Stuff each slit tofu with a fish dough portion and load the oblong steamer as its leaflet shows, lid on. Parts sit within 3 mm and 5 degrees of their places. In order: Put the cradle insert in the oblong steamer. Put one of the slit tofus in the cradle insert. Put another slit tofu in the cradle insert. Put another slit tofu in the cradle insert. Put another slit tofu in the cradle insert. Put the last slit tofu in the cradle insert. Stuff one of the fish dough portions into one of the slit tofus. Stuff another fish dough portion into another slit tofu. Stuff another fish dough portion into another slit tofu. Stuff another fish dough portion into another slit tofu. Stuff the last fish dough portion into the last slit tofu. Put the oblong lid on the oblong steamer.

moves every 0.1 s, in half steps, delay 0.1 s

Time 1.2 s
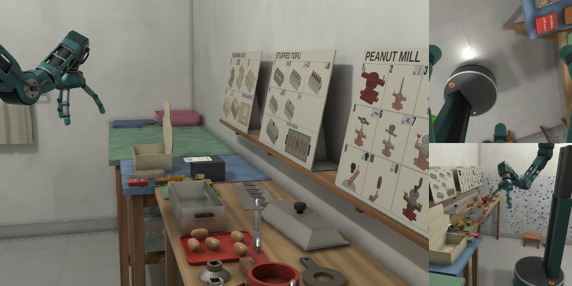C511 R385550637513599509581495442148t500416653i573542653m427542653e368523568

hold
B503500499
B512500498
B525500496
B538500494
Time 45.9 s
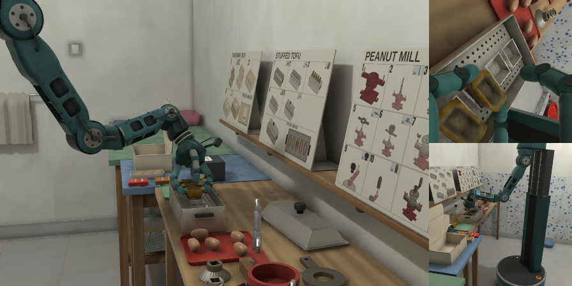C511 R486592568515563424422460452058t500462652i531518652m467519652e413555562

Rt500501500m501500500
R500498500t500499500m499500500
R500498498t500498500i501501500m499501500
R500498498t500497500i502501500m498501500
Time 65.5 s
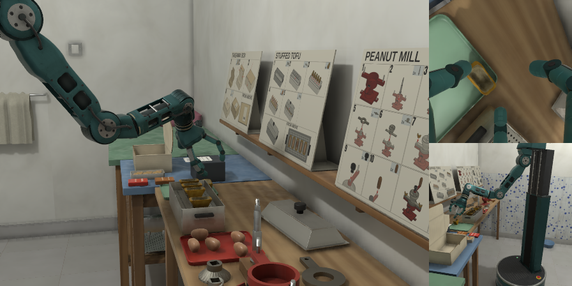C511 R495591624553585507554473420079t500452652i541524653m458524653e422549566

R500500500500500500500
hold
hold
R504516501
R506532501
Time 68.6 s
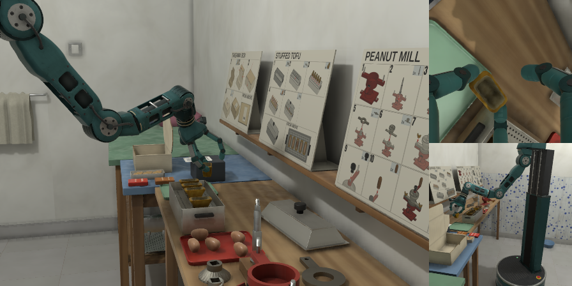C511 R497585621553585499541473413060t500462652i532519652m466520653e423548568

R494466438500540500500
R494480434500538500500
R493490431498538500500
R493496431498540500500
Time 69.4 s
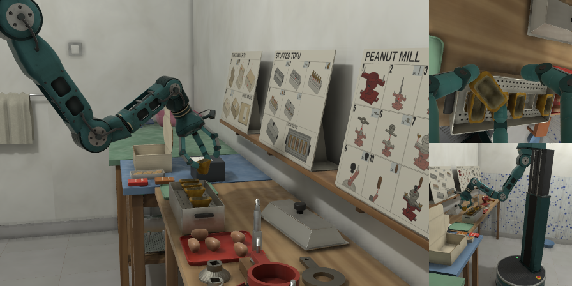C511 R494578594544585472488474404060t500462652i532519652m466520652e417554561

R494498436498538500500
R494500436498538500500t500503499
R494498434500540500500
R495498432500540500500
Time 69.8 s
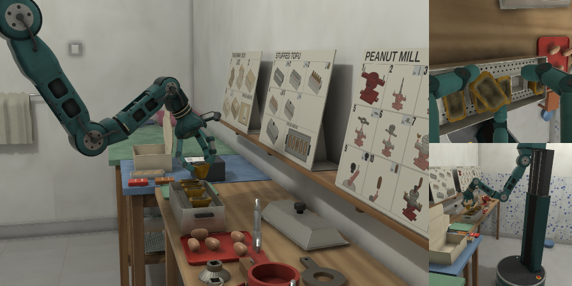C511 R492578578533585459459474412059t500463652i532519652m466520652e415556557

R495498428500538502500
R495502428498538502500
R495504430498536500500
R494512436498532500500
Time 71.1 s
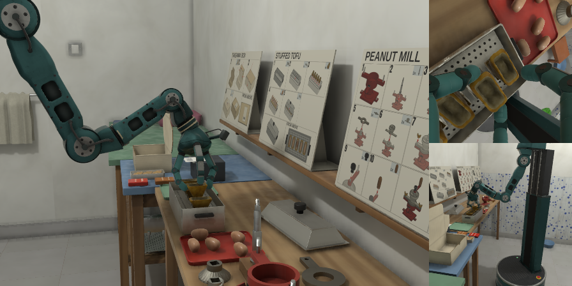C511 R489586555511585448425473440059t500463652i532519652m466520652e413558550

R506512503499500506500
R506520503
R502524502
R498524500
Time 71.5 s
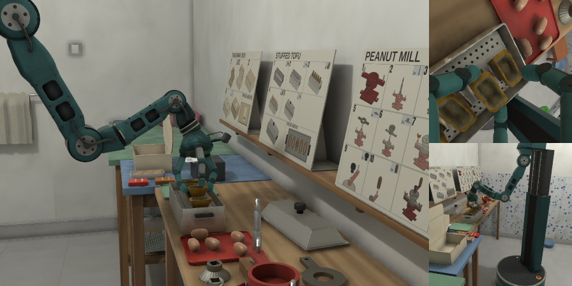C511 R490588555509585448425471440059t500463652i532519652m466520652e414557550

R498518500
R500512500
hold
R500500500t500501500m504498499
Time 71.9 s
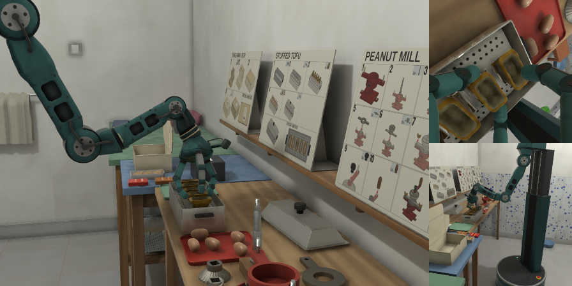C511 R489592555509585448426471440059t500463652i532519652m466520652e413558550

hold
Rm503499499
Rt500501500m501500500
R500498498t500500499i501500500m499501500
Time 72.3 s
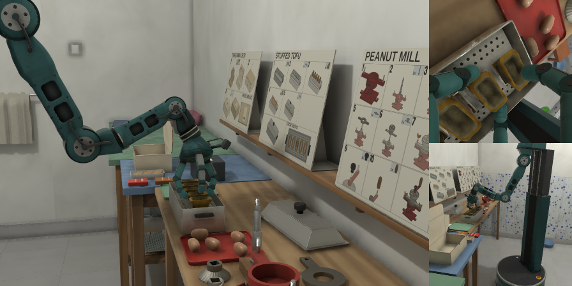C511 R489592555509585448426471440058t500463652i532519652m467519652e413558550

Rt500499500i501501500m498501500
R502498498t500498500i502501500m498501500
R502498498t500497500i503502500m497502500
R501494496t500494500i506503500m495503500
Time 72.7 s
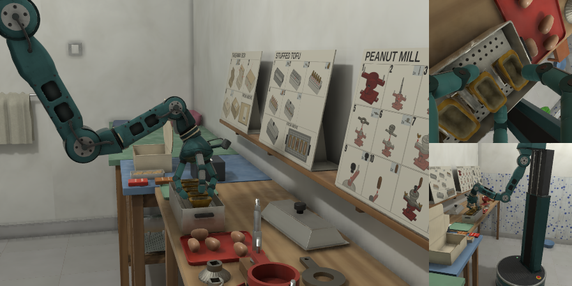C511 R490592555509585448426471440062t500462652i533519652m465520652e413558550

R501482496t500491500i508505500m493504500
R501466496502500502500
R506456489507506505500t500495500
R512456478514510511500
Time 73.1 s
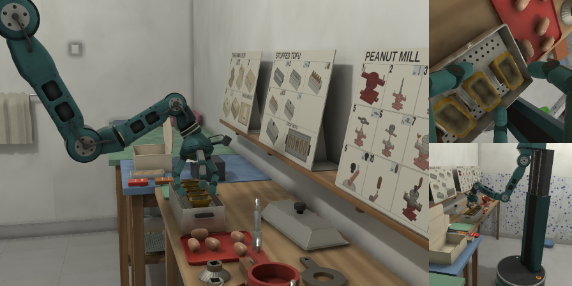C511 R490587554508585449426471440079t500453652i541524652m458524652e416557550

R521470465518514514500t500499501i501501501
R524486458518514514500
R525500456516512511500
R522506461511508506500
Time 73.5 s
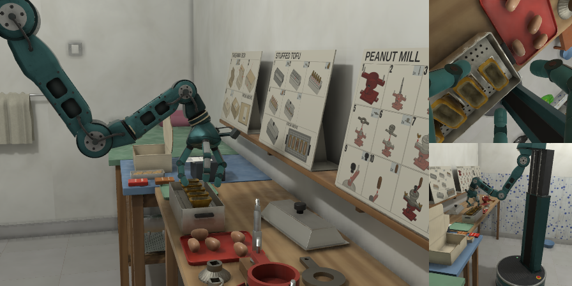C511 R493582548498591458423472443082t500451653i542524652m457525652e423554547

R513506476506504503500
hold
R500500500
hold
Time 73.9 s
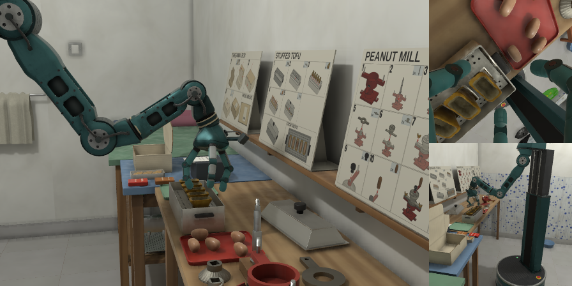C511 R496583543493593463422472444081t500451653i542525653m457525652e427552544

hold
hold
R500496500
R500484500e500484500
R500466500e500466500
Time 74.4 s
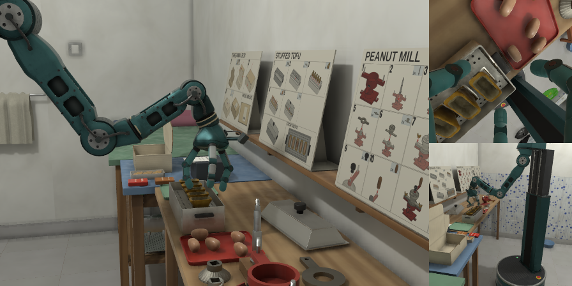C511 R496582543493593463422472444081t500451653i542525653m457525652e427551544

R500450500e500454500
R500444500e504452501
R500448500e502454500
R500456500e500456500
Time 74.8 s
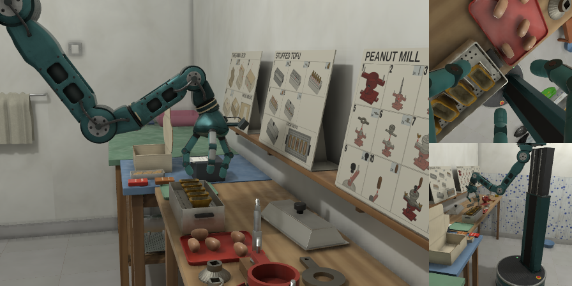C511 R496573543494593463422472444081t500451653i542525653m457525652e427544544

R500458500e498458500
R500460500e498458500
R500470500e494460499
hold
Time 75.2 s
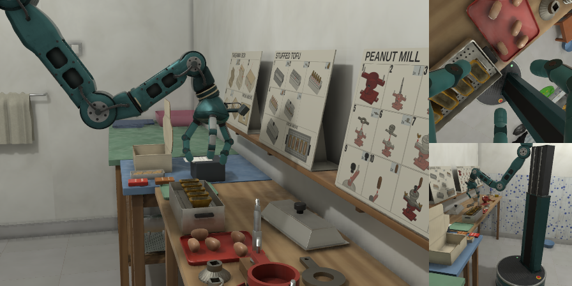C511 R496564543493593463422472444081t500451653i542525653m457525652e427533544

hold
hold
hold
hold
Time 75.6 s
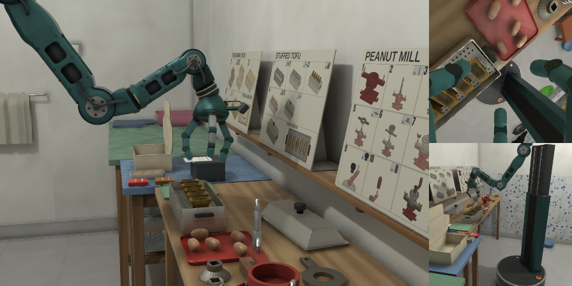C511 R496564543493593463422472444081t500451653i542525653m457525652e426532544

R502516480506506501500t500503500i497498500m503498500
R504534458514512503500t500509500i492496500m508496500
R505548444522518502500t500512500i490494500m510494501
R507548442524522503500t500512500i489494500m510494500
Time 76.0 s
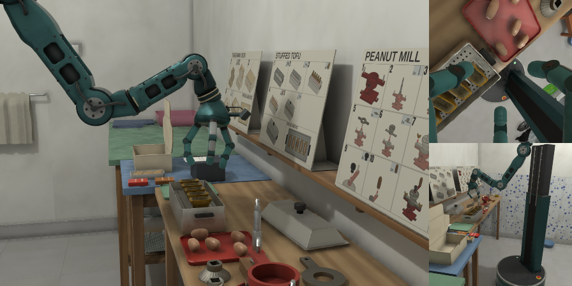C511 R496568538490595469419474447071t500457653i538522653m462522652e426533542

R505550442524524503500t500513500i489494500m510494500
R505548444524524503500t500511500i489494500m511494500
R504546446526522503500t500502499i498499499m503498499
R506546446526522503500t500502499i497498499m503498499
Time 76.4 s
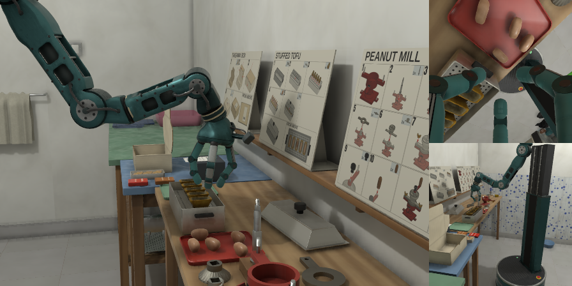C511 R497580525484598491411482458041t500472653i525514653m474515653e426532531

R507548444524522503500t500502500i497498500m503498500
R505548444524524503500t500503500i498499500m502499500
R504548448522522502500t500501500i499499500
R505548454520518502500t500501500i499499500m501499500
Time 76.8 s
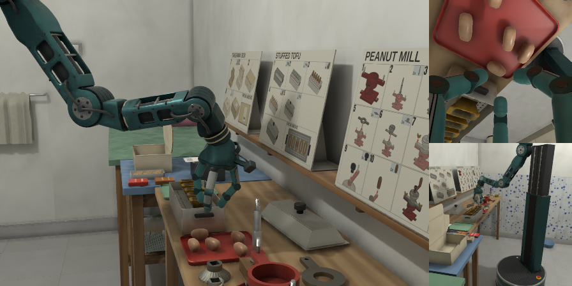C511 R498588516482598509406485469037t500473652i523513652m476514652e428531525

R503546464514512501500
R503540476508508500500
R500526488
hold
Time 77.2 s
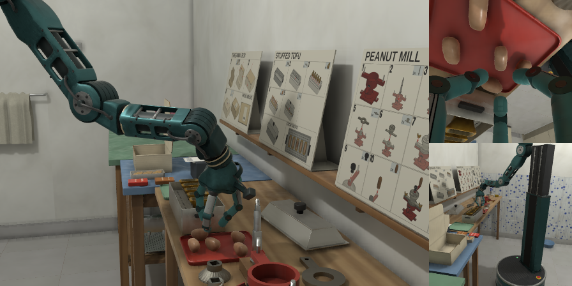C511 R499597510482597519404487476036t500474652i522513652m477513652e431527518

hold
hold
hold
R497520506
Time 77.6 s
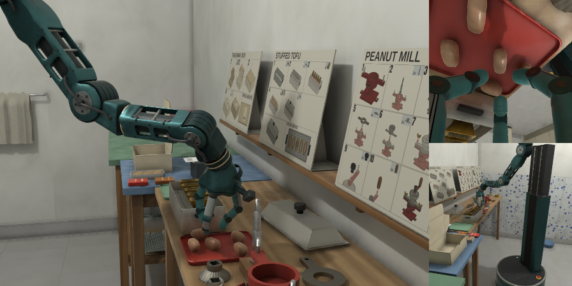C511 R498598510483597519404487476035t500474652i522513652m477513652e431527518

R494540509500502500500
R492544509
R495534507
R497520504
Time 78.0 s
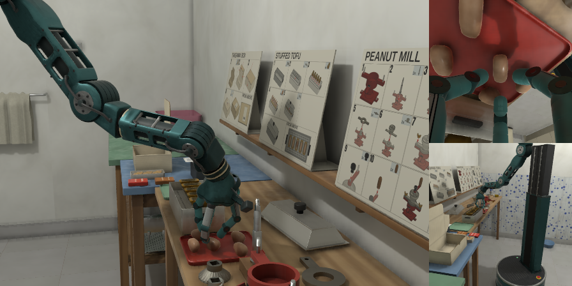C511 R497605511482597519404487477035t500474652i522513652m477513652e432527518

R498508502
hold
hold
Rt500503500i498499500m502499500
Rt500508500i493496500m507496500
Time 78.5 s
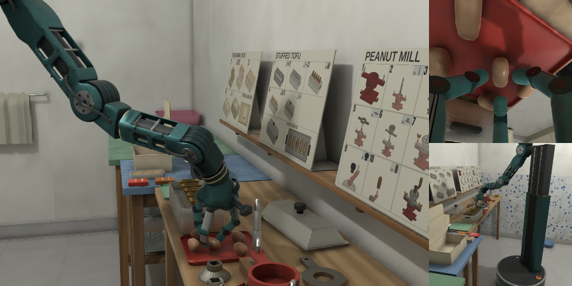C511 R497606511483597519404487476035t500474652i522513652m477513652e432527518

Rt500501500i498499500m501499500
Rt500501499i498499499m502499499
Rt500504500i497498500m503498500
Rt500504500
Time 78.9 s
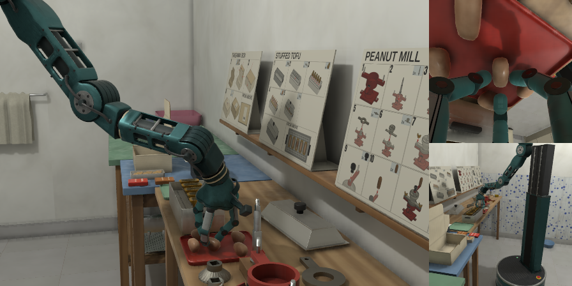C511 R497606511483597519404487476028t500478652i519511652m481511652e432527518

Rt500504501
Rt500501500i499499500m501500500
Rt500501499i499499499
R500496500
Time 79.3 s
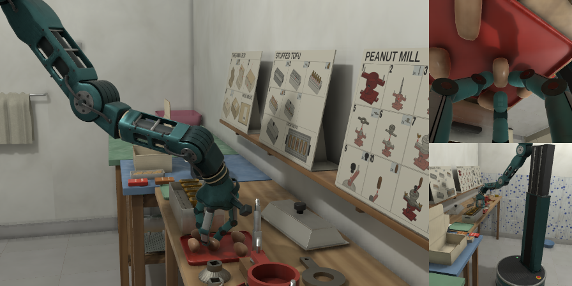C511 R497606511483597519404487476021t500482653i517510653m484509652e432527518

R500492502
R498476512t500502499i498499499m501499499
R494458523500496500500t500502500
R490436541500488500500
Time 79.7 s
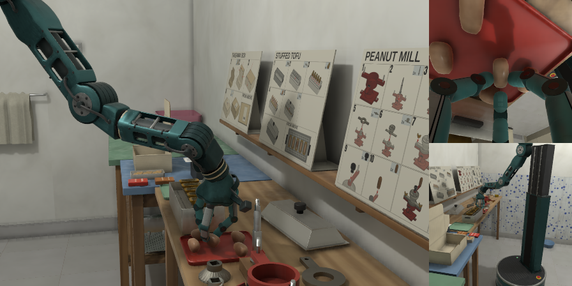C511 R497603513483597519404487476020t500482652i516509652m484509652e430528519

R486424554500478500500
R482422572500468500500
R480430584500462502500
R478448596502460502500
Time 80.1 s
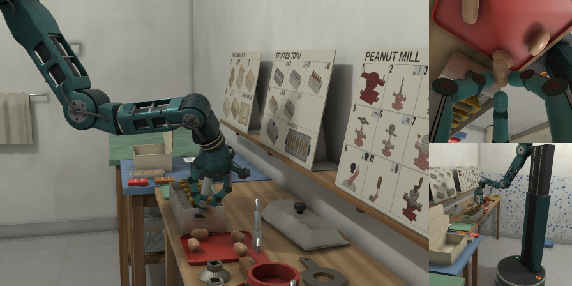C511 R494588525481597515409488460020t500482653i516509652m485509651e425532524

R477462601502460502500
R474476603502460502500
R475482601500460500500
R475486601502460500500
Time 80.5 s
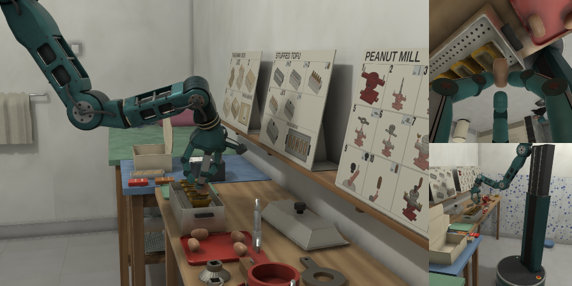C511 R489581545476597509424487436020t500482653i516509652m485509651e424534532

R474486603502460500500
R476488603502460500500
R474492605500460500500
R474500605500462502500
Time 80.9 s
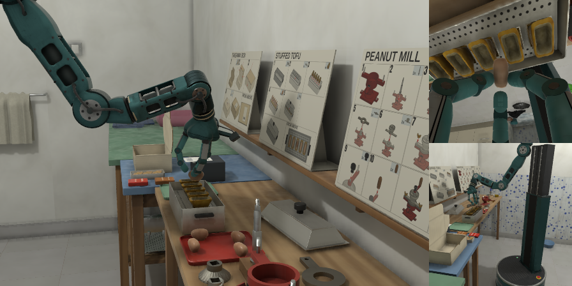C511 R484578566475597502445488417020t500482653i516509652m485509651e424534541

R475508601502466502500
R479518588502472500500
R483526570502478500500
R486528552502484500500
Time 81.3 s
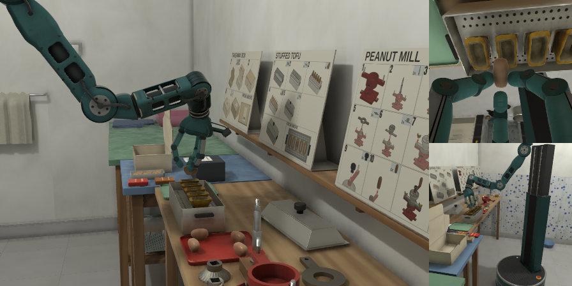C511 R480581585475597496466487407020t500482652i516509652m485509651e426532550

R489524539502490500500
R496514522500494498500
R499506508
hold
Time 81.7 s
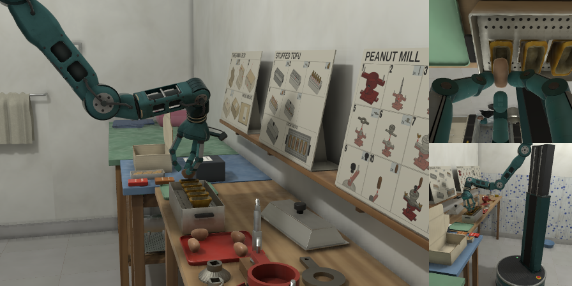C511 R478585592475597494472487405020t500482652i516509652m485509651e426531554

hold
R500510498502502500500
R502522500
R502526500
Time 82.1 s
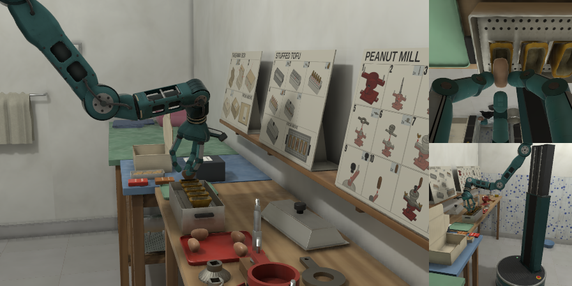C511 R478587592475597495472488405020t500482652i516509652m485509651e426531554

R502518500
R500510500
hold
hold
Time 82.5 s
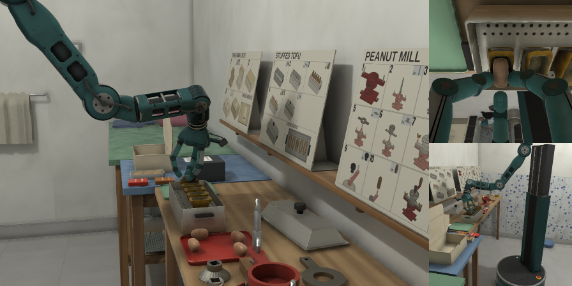C511 R478590592475597495471488405020t500482652i516509652m485509651e426531554

hold
Rt500501500i499500500
R498500498t500499500
Ri501501500m499501500
R498496500t500498500i502501500m498501500
R500480500t500498500i503501500m497502500
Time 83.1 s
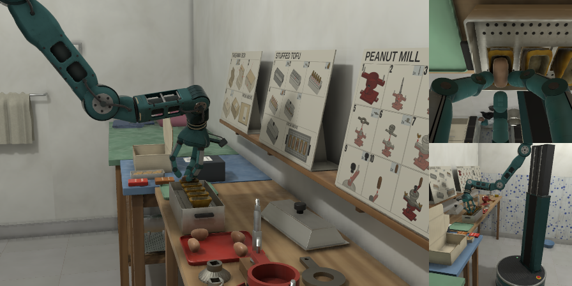C511 R478590592475597495472488405021t500481653i517510653m485509651e426531554

R501464496498500498500t500495500i503502500m496502500
R503452474495502493500m497502501
R502452445490504490500
R504470417485506485500
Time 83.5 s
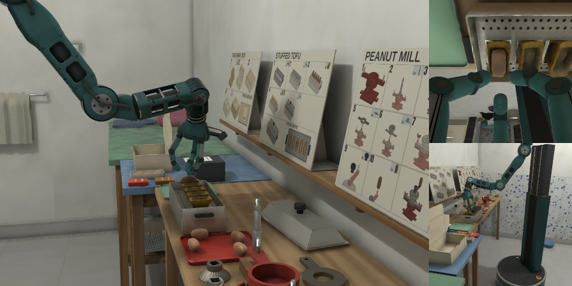C511 R478584590477597494471487405029t500477653i520511652m481511652e425532553

R507492401481508480500
R508508394480508478500
R508514392478508475500
R508518392476508475500m499500500
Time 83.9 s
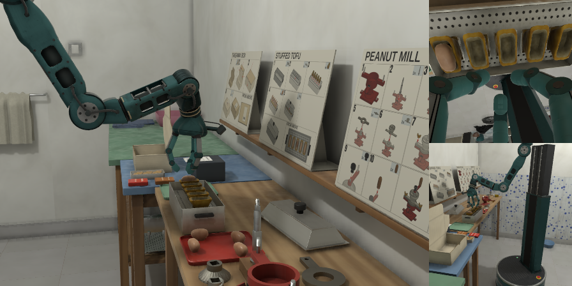C511 R480581568492598482463480409030t500476653i520512652m480512652e415538545

R508518394474510475500
R508518394474510475500
R506518393477508473500
R506518393477508473500
